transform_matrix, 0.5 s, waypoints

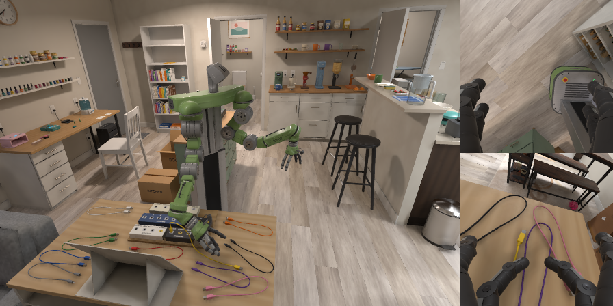R 622 -415 904, 70 38 -61, 66 -68 33, 126, tips 18 -83 142, 18 82 143, -18 18 147, -18 -18 147. L 362 385 942, 0 0 -100, 0 -100 0, 126, tips 18 74 147, 18 -74 147, -18 -74 147, -18 74 147. Base. Camera 1344 -870 1775, -73 54 -43, 61 79 -4
right matrix: 0.284 0.656 0.699 0.622 0.632 -0.676 0.378 -0.415 0.721 0.334 -0.607 0.904; gripper: 0.126; thumb: 0.018 -0.083 0.142; index: 0.018 0.082 0.143; middle: -0.018 0.018 0.147; ring: -0.018 -0.018 0.147
left matrix: 1.000 -0.001 -0.002 0.362 -0.001 -1.000 0.000 0.385 -0.002 0.000 -1.000 0.942; gripper: 0.126; thumb: 0.018 0.074 0.147; index: 0.018 -0.074 0.147; middle: -0.018 -0.074 0.147; ring: -0.018 0.074 0.147
base: 0.000 0.000 0.000

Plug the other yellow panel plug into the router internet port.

right matrix: 0.343 0.530 0.775 0.628 0.220 -0.848 0.482 -0.387 0.913 0.005 -0.408 0.861; index: 0.018 0.083 0.143; ring: -0.018 -0.019 0.146
left matrix: 1.000 -0.001 -0.001 0.362 -0.001 -1.000 0.002 0.385 -0.001 -0.002 -1.000 0.942
